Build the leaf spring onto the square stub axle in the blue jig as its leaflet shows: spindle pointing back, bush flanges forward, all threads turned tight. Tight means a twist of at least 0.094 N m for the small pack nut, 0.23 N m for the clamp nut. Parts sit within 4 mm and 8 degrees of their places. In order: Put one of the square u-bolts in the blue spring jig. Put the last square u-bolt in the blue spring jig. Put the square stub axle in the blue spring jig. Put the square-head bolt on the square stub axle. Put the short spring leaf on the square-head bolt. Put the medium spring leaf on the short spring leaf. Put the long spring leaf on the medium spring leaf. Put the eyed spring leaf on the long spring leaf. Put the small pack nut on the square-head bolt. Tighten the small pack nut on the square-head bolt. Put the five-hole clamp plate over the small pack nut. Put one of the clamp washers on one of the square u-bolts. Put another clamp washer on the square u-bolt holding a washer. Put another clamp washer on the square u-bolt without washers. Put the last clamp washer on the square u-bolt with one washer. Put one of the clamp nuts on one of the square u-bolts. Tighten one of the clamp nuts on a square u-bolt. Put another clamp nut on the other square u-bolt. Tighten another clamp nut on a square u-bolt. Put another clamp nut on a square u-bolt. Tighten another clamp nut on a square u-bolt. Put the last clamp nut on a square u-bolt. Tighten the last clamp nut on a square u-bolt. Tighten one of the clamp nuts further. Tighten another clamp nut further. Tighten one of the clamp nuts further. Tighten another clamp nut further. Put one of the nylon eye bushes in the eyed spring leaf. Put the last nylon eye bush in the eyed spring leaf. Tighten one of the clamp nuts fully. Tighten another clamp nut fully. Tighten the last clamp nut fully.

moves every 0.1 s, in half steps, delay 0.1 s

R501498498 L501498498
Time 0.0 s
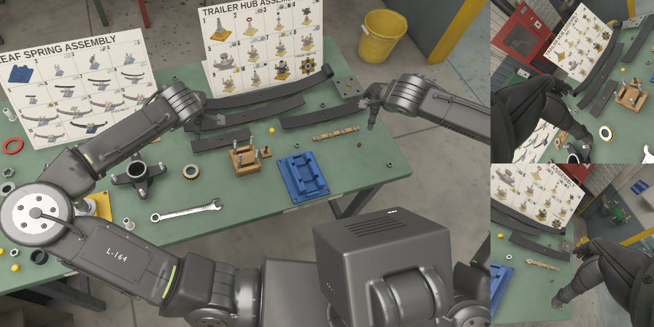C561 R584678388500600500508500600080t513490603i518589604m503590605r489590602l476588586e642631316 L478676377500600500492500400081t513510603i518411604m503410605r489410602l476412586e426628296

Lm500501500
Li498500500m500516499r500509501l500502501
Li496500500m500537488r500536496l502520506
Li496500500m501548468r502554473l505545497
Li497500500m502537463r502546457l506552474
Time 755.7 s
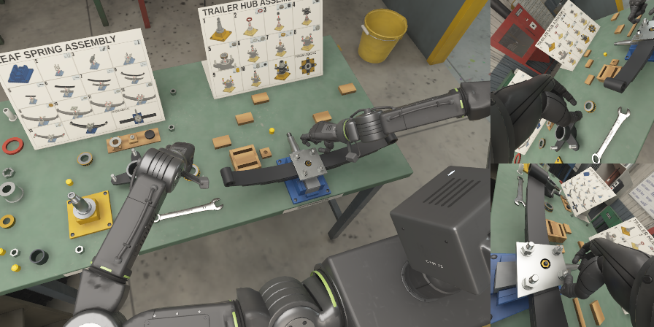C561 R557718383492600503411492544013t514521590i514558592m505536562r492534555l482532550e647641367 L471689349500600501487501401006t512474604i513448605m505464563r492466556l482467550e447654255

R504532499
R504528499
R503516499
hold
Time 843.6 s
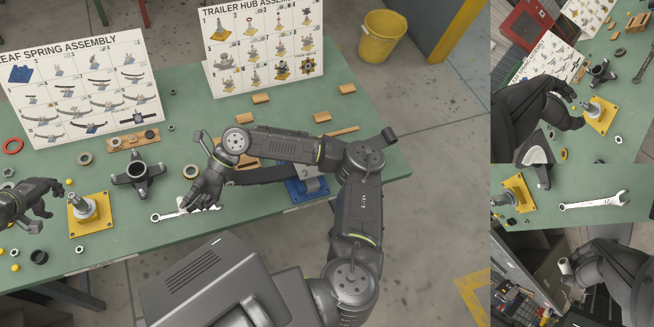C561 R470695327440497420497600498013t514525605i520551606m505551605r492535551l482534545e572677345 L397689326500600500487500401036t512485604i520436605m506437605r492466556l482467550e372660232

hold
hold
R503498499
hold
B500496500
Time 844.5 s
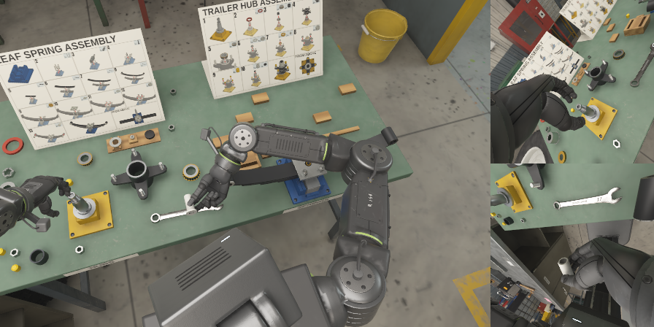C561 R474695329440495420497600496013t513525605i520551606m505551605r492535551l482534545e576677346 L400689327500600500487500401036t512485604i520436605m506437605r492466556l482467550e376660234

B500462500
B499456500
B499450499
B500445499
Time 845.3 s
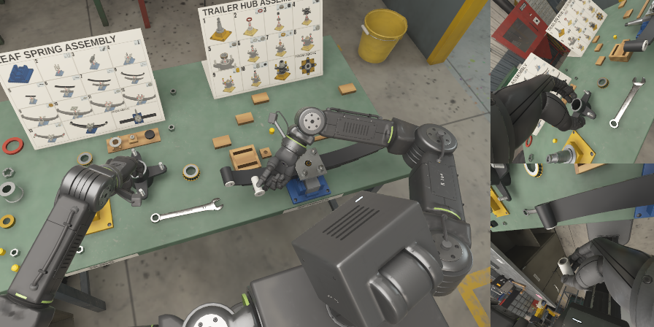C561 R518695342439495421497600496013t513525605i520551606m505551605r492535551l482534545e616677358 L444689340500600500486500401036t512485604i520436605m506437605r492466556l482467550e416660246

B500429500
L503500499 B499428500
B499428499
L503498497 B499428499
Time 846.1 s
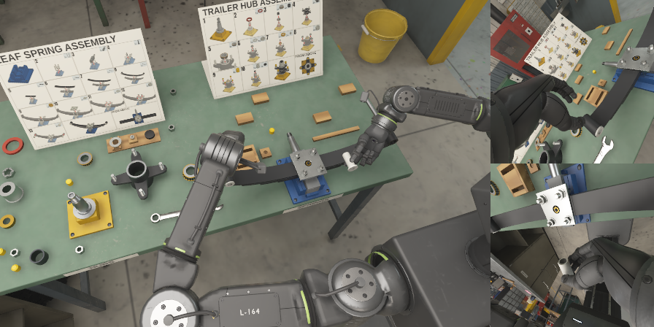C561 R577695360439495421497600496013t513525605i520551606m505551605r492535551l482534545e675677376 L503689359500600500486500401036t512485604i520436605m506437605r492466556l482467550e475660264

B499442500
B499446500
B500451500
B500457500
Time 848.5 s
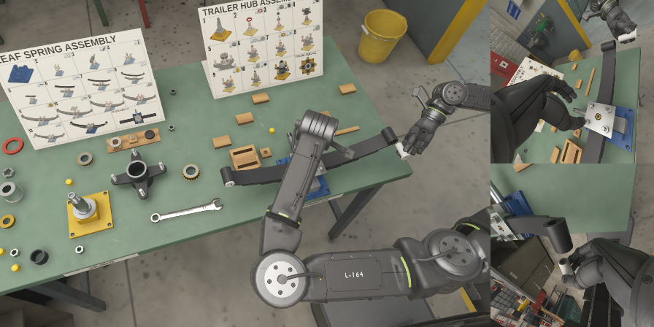C561 R618710376439495421497600496013t513525605i520551606m506551606r492535551l482534545e718684388 L554688369500600500454500411036t512485604i520436605m506437605r492466556l482467550e519660279

R500514508t500506499m500497499 L539502489500532500500
L528504492500520500500
L516504495
hold
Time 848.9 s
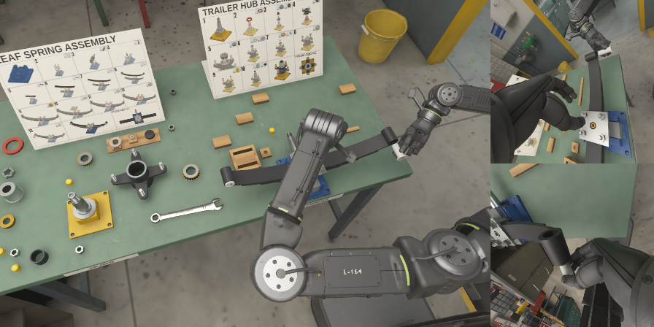C561 R617713378439496421498600497013t513525605i520551606m506551606r492535551l482534545e717685388 L560689367500600500439500421036t512485604i520436605m506437605r492466556l482467550e519660282

L503502497
hold
hold
hold
R501498504500496500500t502506498
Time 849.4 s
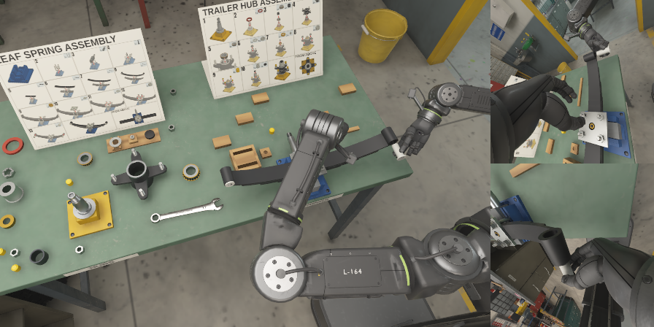C561 R617713378439496421498600497013t512525605i520551606m506551606r492535551l482534545e717685388 L560689367500600500439500421036t512485604i520436605m506437605r492466556l482467550e519660282

R500498506499494502500
R500498508
R498498506
R499498504500498500500
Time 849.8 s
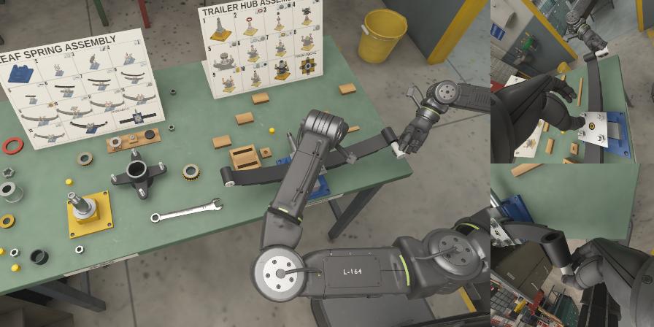C561 R617713379441495419497600496013t513525605i520551606m506551606r492535551l482534545e715685389 L560689367500600500439500421036t512485604i520436605m506437605r492466556l482467550e519660282

R501498504 L503498499
R500500506
R500500508
R500498508
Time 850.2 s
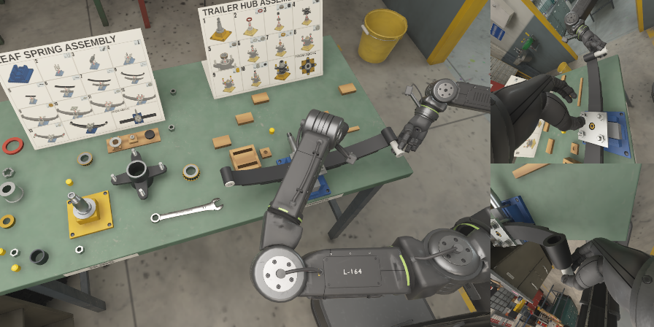C561 R616713380442495419497600496013t514525605i520551606m506551606r492535551l482534545e714685389 L560689367500600500439500421036t512485604i520436605m506437605r492466556l482467550e519660282

R500498508
R499498510e492490506
R499498510e494484506
Re494484506
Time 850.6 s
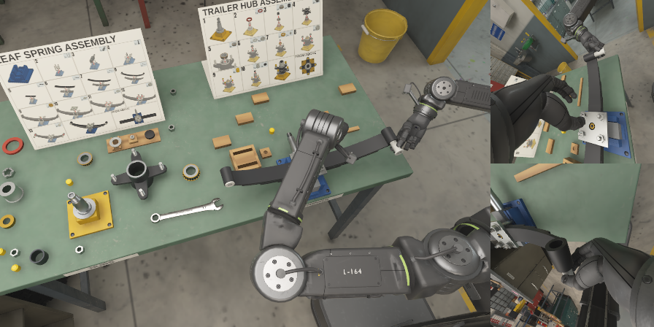C561 R616713382442495419497600496013t513525605i520551606m506551606r492535551l482534545e713685389 L560689367500600500439500421036t512485604i520436605m506437605r492466556l482467550e519660282

R501500504
hold
hold
hold
Rt500505499i499497499
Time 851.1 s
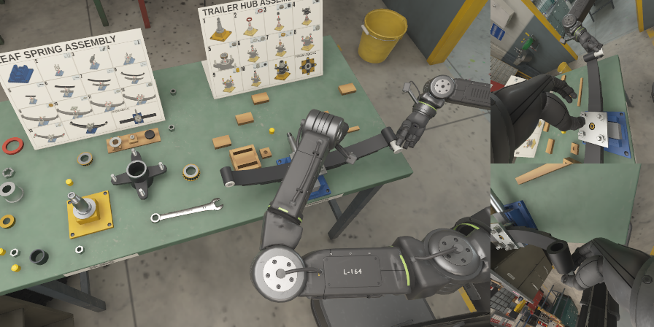C561 R616713383442495419497600496013t513525605i520551606m506551606r492535551l482534545e712683390 L560689367500600500439500421036t512485604i520436605m506437605r492466556l482467550e519660282

Rt500502500i500499500m500499500
Rt500499500i500501500m500501500
Rt500499500m500502500
Rt500498500i500502500m500502500
Rt500497500i500503500m500503500
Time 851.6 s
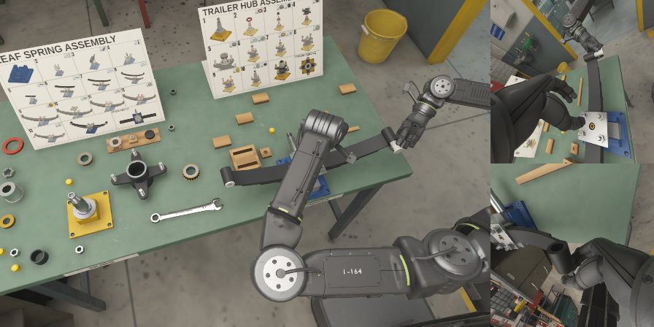C561 R616713383442495419497600496016t513523605i520552606m506552606r492535551l482534545e712683390 L560689367500600500439500421036t512485604i520436605m506437605r492466556l482467550e519660282

Rt500495500i500507500m500507500r500500501l500500501
Rt500491500i500511500m500511500r500500502
Rt500494500
Rr500500502l500500501
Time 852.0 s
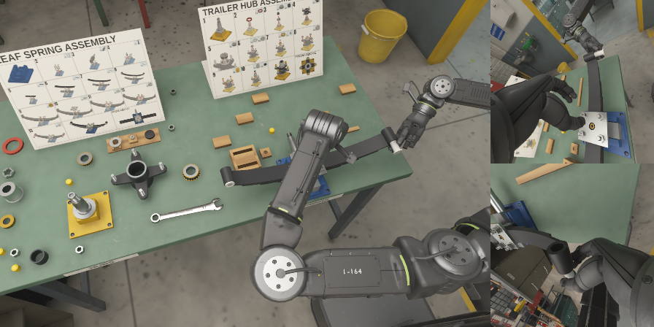C561 R616713383442495419497600496031t513517605i520561606m506561606r492535552l482534546e712683390 L560689367500600500439500421036t512485604i520436605m506437605r492466556l482467550e519660282

Ri500501499l500500501
Rr500500502l500500501
Rl500500501
Rl500500501
R501498496m499499499r500500501l500500501
Rr500499501l501499502
R504498495500502500500
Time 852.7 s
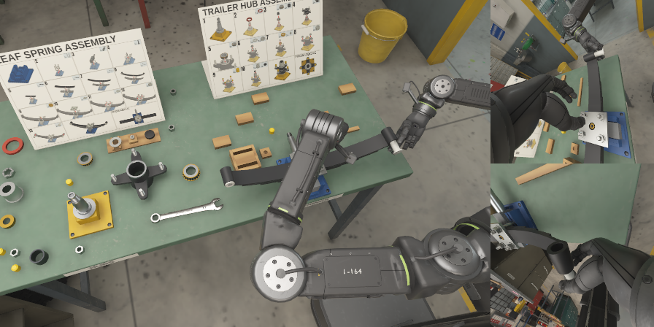C561 R616713383442495419497600496036t513515605i520563605m506564606r492534554l482534548e712683390 L560689367500600500439500421036t512485604i520436605m506437605r492466556l482467550e519660282

R506498487500510500500
R510500480500520500500e536496492
R512500474502530501500e552490489
R514498475502538501500
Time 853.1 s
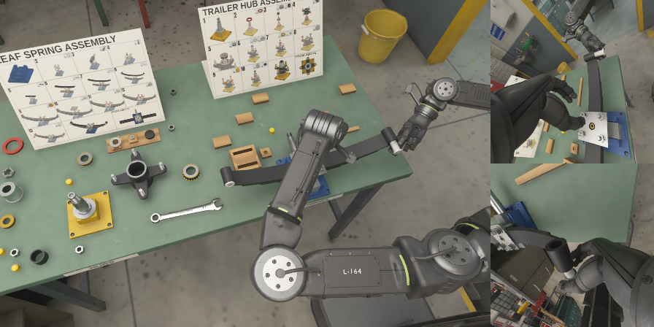C561 R616712381438496422497600496036t513515605i520563605m505563605r492534555l482533550e715683389 L560689367500600500439500421036t512485604i520436605m506437605r492466556l482467550e519660282

R512496476502542501500
R512494476500542500500
R511490478500542500500
R511488478500542500500
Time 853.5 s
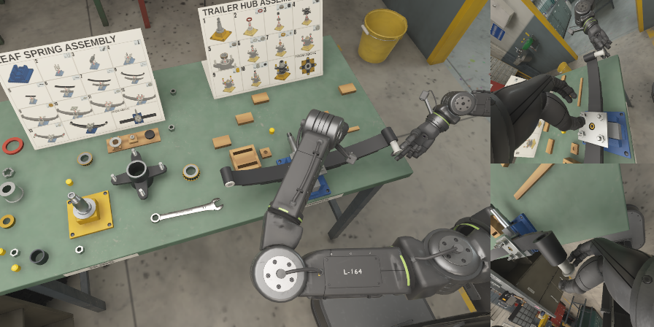C561 R617712378421497439497600498036t513515605i520563605m505563605r492534555l482533550e726680387 L560689367500600500439500421036t512485604i520436605m506437605r492466556l482467550e519660282

R509486478502544501500
R507484479502542501500
R506484481500540500500
R505484483499534502500
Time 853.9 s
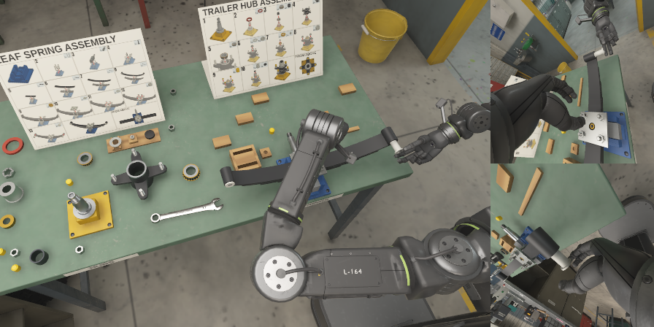C561 R618710375407497462497600500036t513515605i520563605m505563605r492534555l482533550e733676384 L560689367500600500439500421036t512485604i520436605m506437605r492466556l482467550e519660282

R503488484499524502500e512516489
R503492490500516500500e510548482
Re507548483
hold
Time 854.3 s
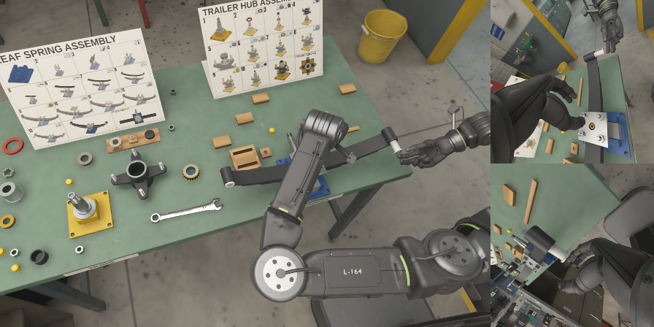C561 R618708373402497478496600501036t513515605i520563605m505563605r492534555l482533550e735677382 L560689367500600500439500421036t512485604i520436605m506437605r492466556l482467550e519660282

R502498501499502502500
hold
hold
hold
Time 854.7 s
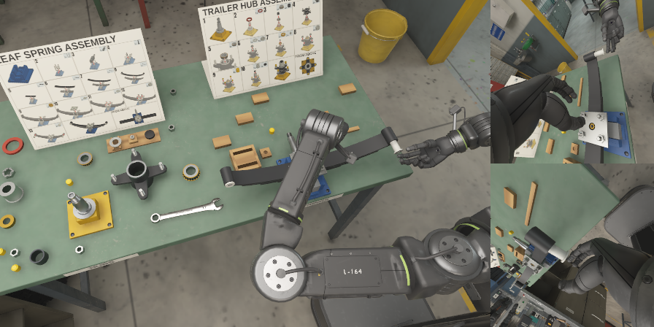C561 R618708374402496480496600501036t513515605i520563605m505563605r492534555l482533550e736680381 L560689367500600500439500421036t512485604i520436605m506437605r492466556l482467550e519660282

R500500500
R499500504
R497498510
R498498512
R498498512
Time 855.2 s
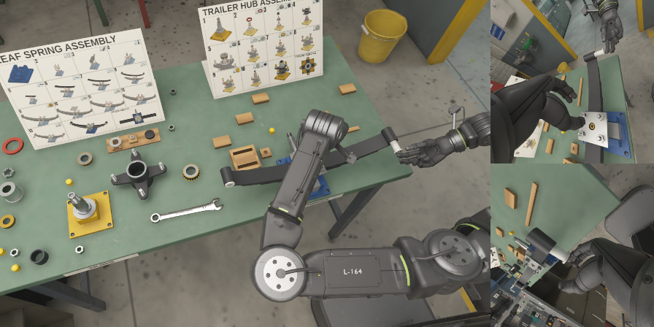C561 R618708375402496480496600501036t513515605i520563605m505563605r492534555l482533550e736680381 L560689367500600500439500421036t512485604i520436605m506437605r492466556l482467550e519660282

R498498512
R498498512
R498500512
R498500512i500501501
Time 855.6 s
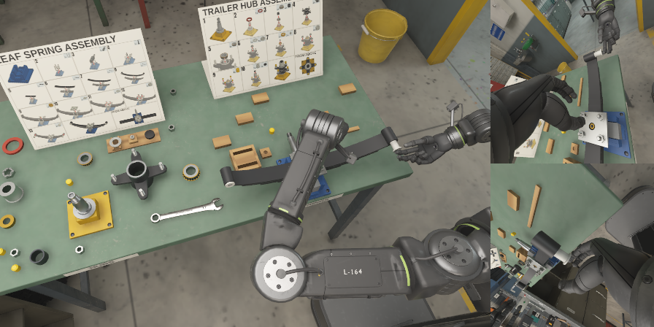C561 R617708377402496480496600501035t513515605i520563605m505563605r492534555l482533550e735680382 L560689367500600500439500421036t512485604i520436605m506437605r492466556l482467550e519660282

R498500514
R498498514
R496498511
R497498510
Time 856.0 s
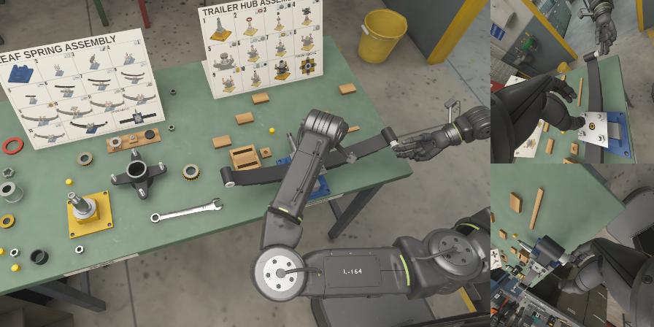C561 R617708380402496480496600500036t513515605i520564606m505563605r492534555l482533550e734680382 L560689367500600500439500421036t512485604i520436605m506437605r492466556l482467550e519660282

R498500512
R498500512
R499500510
R500498506
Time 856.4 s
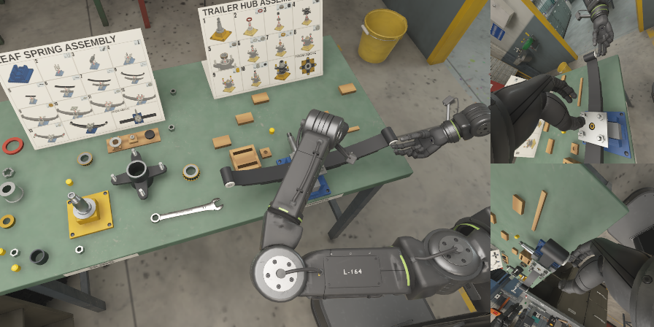C561 R616708382402496480496600501036t513515605i520564606m505563605r492534555l482533550e734680383 L560689367500600500439500421036t512485604i520436605m506437605r492466556l482467550e519660282

Ri500500499
hold
hold
Ri501499500
hold
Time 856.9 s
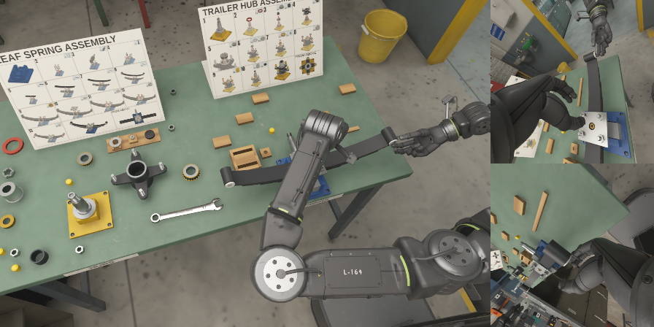C561 R616708383402496480496600500036t513515605i519564605m505563605r492534555l482533550e733680383 L560689367500600500439500421036t512485604i520436605m506437605r492466556l482467550e519660282

hold
R503500499i502499500
R501500496
R504500495
R504498493i501500500
R505498491
R504492487
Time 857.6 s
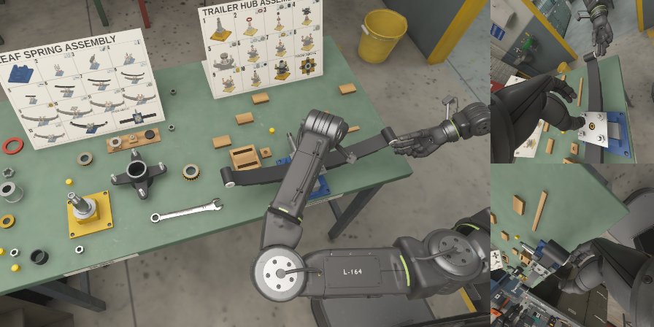C561 R616708382402496480496600500036t513515605i521563605m505563605r492534555l482533550e734680383 L560689367500600500439500421036t512485604i520436605m506437605r492466556l482467550e519660282

R505488483i499500500
R507480479
R509478478
R507482483
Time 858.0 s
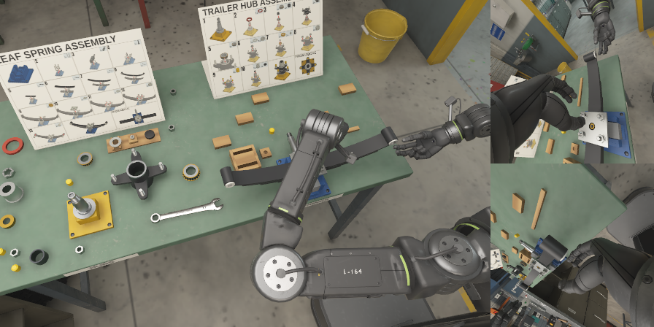C561 R617706380402496480496600501036t513515605i520563605m505563605r492534555l482533550e734679382 L560689367500600500439500421036t512485604i520436605m506437605r492466556l482467550e519660282

hold
R502498494
hold
hold
R499506502
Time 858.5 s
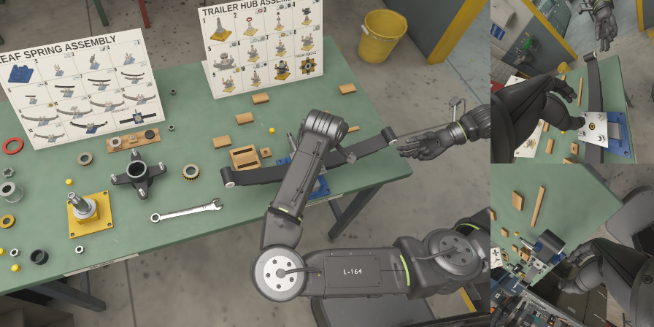C561 R617704378402496480496600501036t513515605i520563605m505563605r492534555l482533550e735679382 L560689367500600500439500421036t512485604i520436605m506437605r492466556l482467550e519660282

R498512508
R496516511
R498516512
R498512512
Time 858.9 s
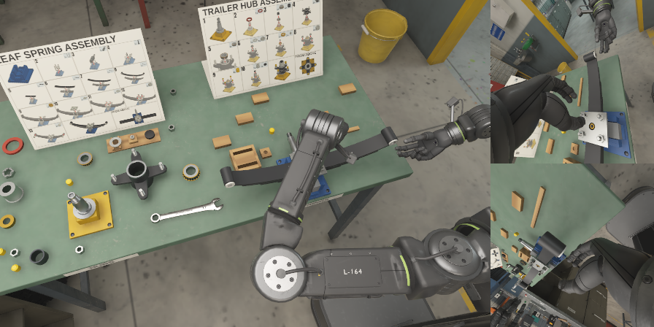C561 R617706379402496480496600500036t513515605i520563605m505563605r492534555l482533550e735680382 L560689367500600500439500421036t512485604i520436605m506437605r492466556l482467550e519660282

R498506512
R499500510
R500498508
R498498506
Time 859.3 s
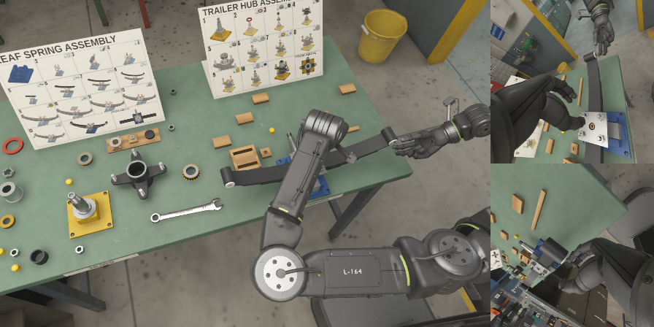C561 R616708381402496480496600500036t513515605i520563605m505563605r492534555l482533550e734680382 L560689367500600500439500421036t512485604i520436605m506437605r492466556l482467550e519660282

R499498504
R499498504
hold
R501500503
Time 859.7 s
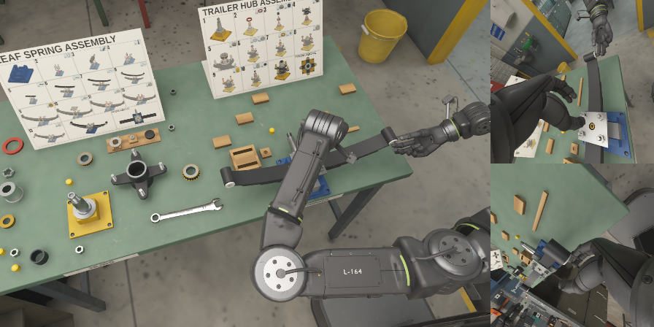C561 R616708382402496480496600500036t513515605i520563605m505563605r492534555l482533550e733680383 L560689367500600500439500421036t512485604i520436605m506437605r492466556l482467550e519660282

R501500503
hold
R499500502i501501500
hold
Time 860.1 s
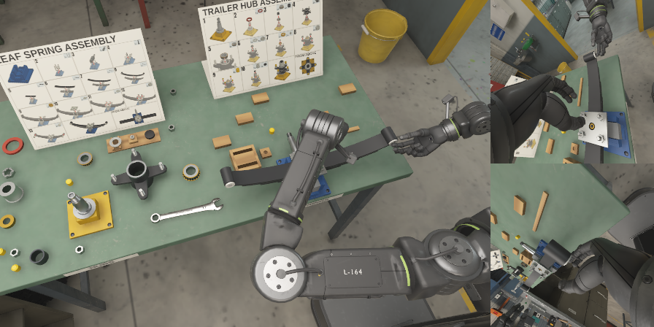C561 R616708383402496480496600500035t513515605i519563605m505563605r492534555l482533550e733680383 L560689367500600500439500421036t512485604i520436605m506437605r492466556l482467550e519660282

R499498502
Ri502502501
hold
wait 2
R499500502
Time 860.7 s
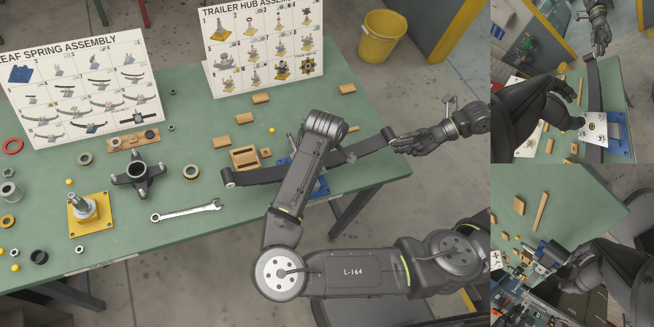C561 R616708383402496480496600500036t513515605i520563606m505563605r492534555l482533550e733680383 L560689367500600500439500421036t512485604i520436605m506437605r492466556l482467550e519660282

hold
hold
Ri502502500
R499498502i502503500
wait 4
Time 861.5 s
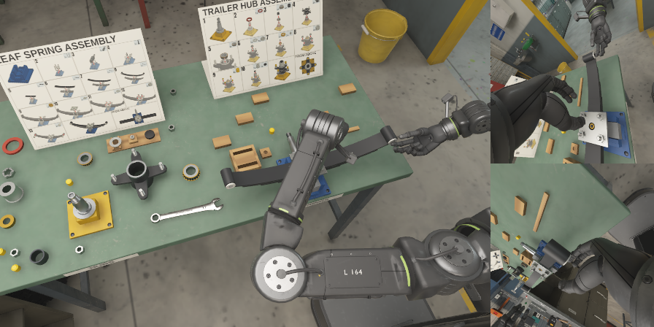C561 R615708383402496480496600500036t513515605i520563605m505563605r492534555l482533550e733680383 L560689367500600500439500421036t512485604i520436605m506437605r492466556l482467550e519660282

R500500500
hold
R501500498
Ri501503500
R501500498
R501500496500498500500
hold
R502500494
Ri500501500
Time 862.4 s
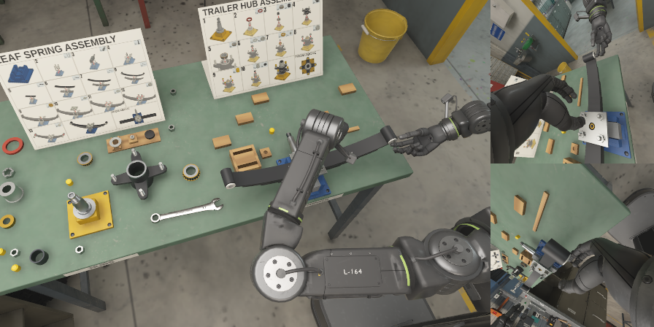C561 R615708383402496479496600500036t513515605i521565605m505563605r492534555l482533550e733680383 L560689367500600500439500421036t512485604i520436605m506437605r492466556l482467550e519660282

R504500493
R505498491i499498500
R505498491
R504494489
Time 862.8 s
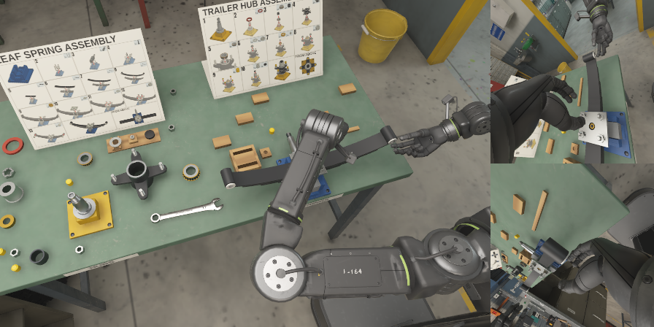C561 R616708382402496479496600500037t513515605i520565605m505563605r492534555l482533550e733680383 L560689367500600500439500421036t512485604i520436605m506437605r492466556l482467550e519660282

R505488485
R507480479
R507476477
R507482483
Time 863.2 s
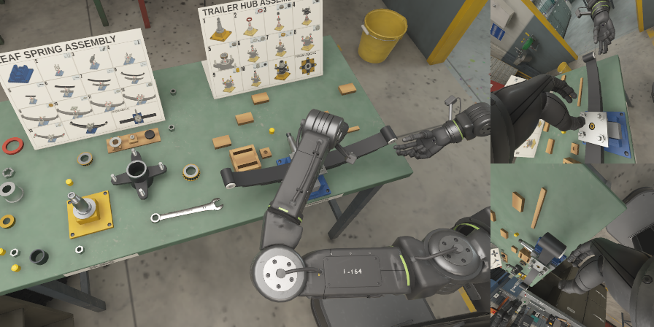C561 R616706379402496480496600500036t513515605i520564605m505563605r492534555l482533550e734680382 L560689367500600500439500421036t512485604i520436605m506437605r492466556l482467550e519660282

hold
hold
hold
L483506486509492499500
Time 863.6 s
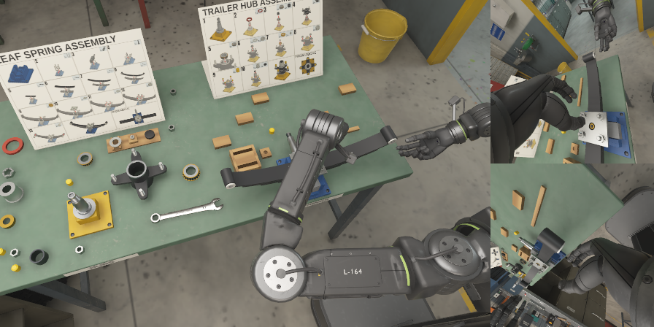C561 R617704378402496480496600500036t513515605i520564605m505563605r492534555l482533550e735679382 L560689367500600500439500421036t512485604i520436605m506437605r492466556l482467550e519660282

L463512472518482497500
L446516458525474495500
L438520451529470494500
L433522452531468495500
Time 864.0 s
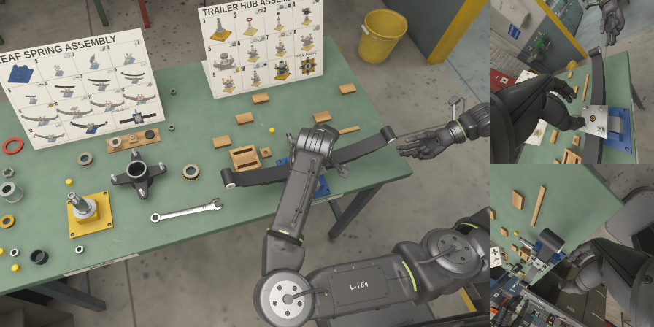C561 R617704378402496479496600500036t513515605i520564605m505563605r492534555l482533550e735679382 L553691363501599511448510415036t512485604i520436605m506437605r492466556l482467550e521659271

L432522451533468496500e549482385
L433522452533468496500e553484399
L433522452533468494500e554492408
L433524452532468493500e552500422
